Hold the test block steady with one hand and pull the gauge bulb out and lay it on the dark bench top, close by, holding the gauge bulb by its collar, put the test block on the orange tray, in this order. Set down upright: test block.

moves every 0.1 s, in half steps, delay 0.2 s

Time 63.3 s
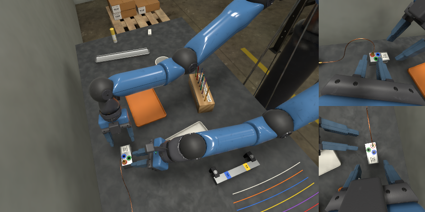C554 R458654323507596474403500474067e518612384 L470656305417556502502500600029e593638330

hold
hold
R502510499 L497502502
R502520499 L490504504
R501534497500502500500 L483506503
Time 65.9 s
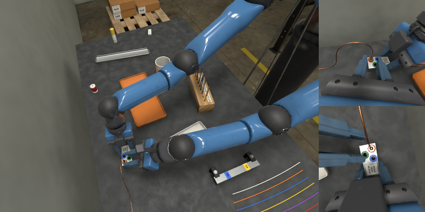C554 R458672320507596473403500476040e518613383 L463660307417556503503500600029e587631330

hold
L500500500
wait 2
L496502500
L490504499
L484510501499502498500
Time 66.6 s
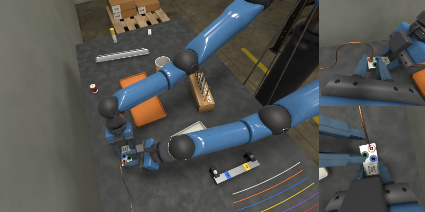C554 R458672320507596473403500476040e518613383 L462660307417556503503500600029e587630330

L479514501
L479510501498500501500
L484508501
L491506501
L497504499
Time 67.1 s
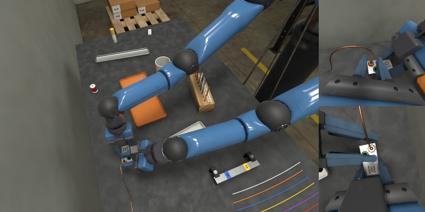C554 R458672320507596473403500476040e518613383 L458663307417556503504501600029e583623329

hold
L500500500
L500500500500500500479
hold
hold
hold
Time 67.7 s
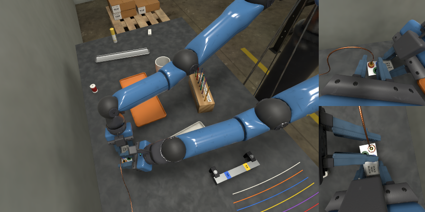C554 R458672320507596473403500475040e518612383 L457664307417556503504501600029e581620329

hold
L500500500
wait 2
L500496500
R500502500 L500490500
L500480500
R501504502 L500470500
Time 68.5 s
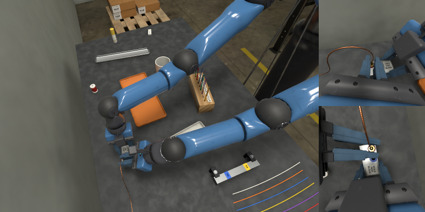C554 R458672320507596473403500475040e518612383 L457664307417556503504501600014e581620329

L500466500
R501506502 L500464500
L503464501500502500500
L507474503500504500500
L515480505500508500500
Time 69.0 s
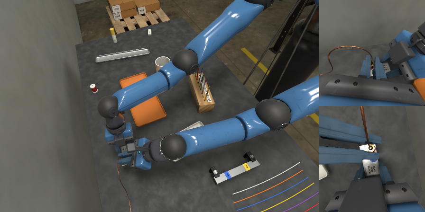C554 R458672319507596473403500476040e518612383 L457657307417556503503501600013e582621329

L528488506500514500500
R501504502 L540498508500520500500
L549508507500522500500
R501502502 L546524506500522500500
L536538505500518500500
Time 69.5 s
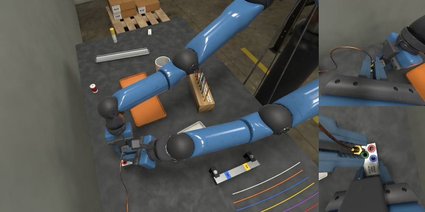C554 R458672319507596474403500476040e518612382 L463653308418556511513501599013e586628328

R501500502 L523544502500512500500
L513544501500508500500
L507540500
L504530500
L502518499
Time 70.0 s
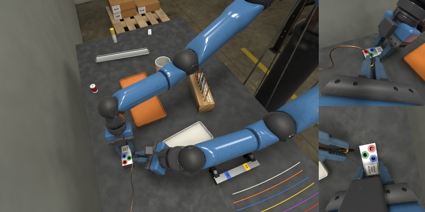C554 R458672320507596474403500476040e518612383 L471662309420556522528501596013e592635326

L500508500
hold
hold
L500504500500500500519
hold
hold
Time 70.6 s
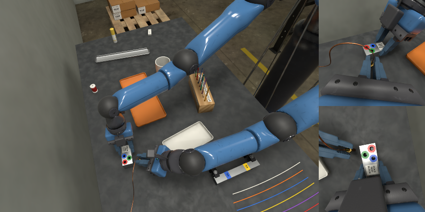C554 R458672320507596474403500476040e518612383 L472666309420556523528501596013e593635326

hold
hold
hold
hold
hold
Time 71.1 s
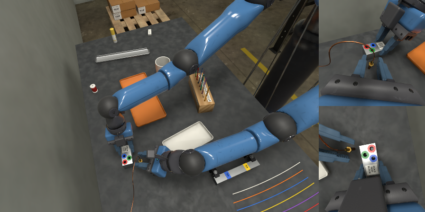C554 R458672320507596474403500475040e518613383 L472667309420556523528501596032e593636326

L504496500
L512488497
L525478491499500498500
R500498500 L539466487498498497500
R500492500 L547456480494496490510
R500482500 L550452474489492479500
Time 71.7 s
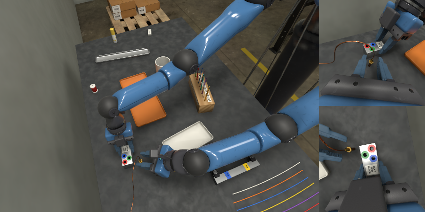C554 R458672320507596474403500475040e518613383 L476663308421557522527501596032e595638326

R500462500 L550446464483486468522
R500440500 L553442457476482461500
R499420506498502501500 L554440454472480456515
R496408512498506501500 L552442455474480455500
R492404521499510498500 L544450465478484462503
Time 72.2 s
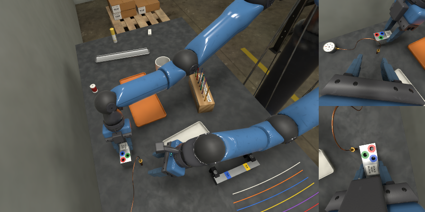C554 R458663320507596474403500476040e518613383 L490650298436577503517510598061e595638325

R489404531499514498500 L532464475483488473500
R487418532500514500500 L519478486489492483500
R490440522500510500500 L508490495
R496464512500506500500
hold
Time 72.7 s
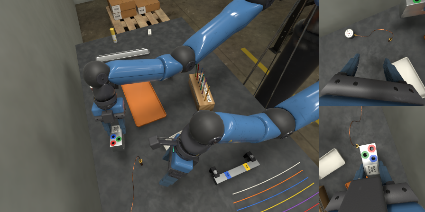C554 R455640326504596473401500486040e516610384 L498640291459590484510522597070e587628325

hold
L501498502
hold
hold
R501494502
L503498501
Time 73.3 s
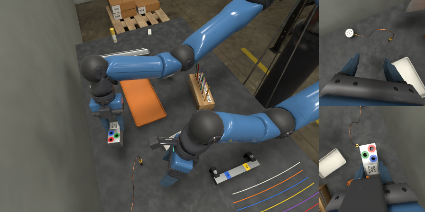C554 R455637327503596473401500488040e515609385 L498640291459590484510522597070e587627325

R503494501
hold
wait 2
B498499500
B492495500
B484489500
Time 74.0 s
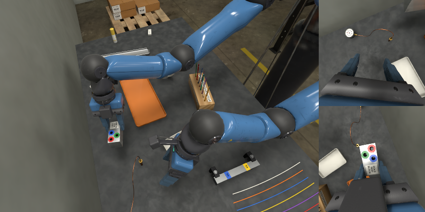C554 R455637327503596473401500488040e515609385 L499640291459590484510522597070e587627325

L503494508 B476483500
B469478500
B463473500
B459470500
B456469500
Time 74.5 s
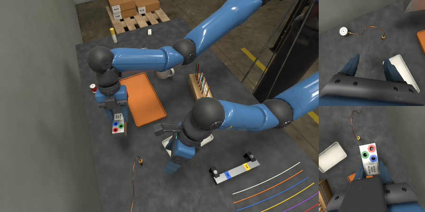C554 R458637339503596473401500488040e518609397 L501640303459590484510521597070e590627337

R501496502 B454468500
B454468500
B456469499
B459471499
B464474500
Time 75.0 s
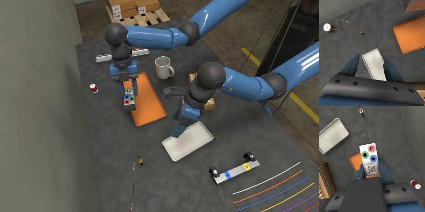C554 R464637368503596473401500488040e524609426 L508640332459590484510522597070e596627366

B470478500
B476483500
B484489500
B492495500
hold
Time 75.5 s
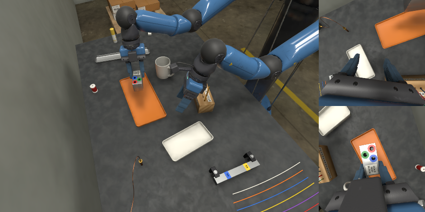C554 R469637391503596473401500488040e529609448 L512639355459590484510522597070e601627389

hold
hold
hold
hold
hold
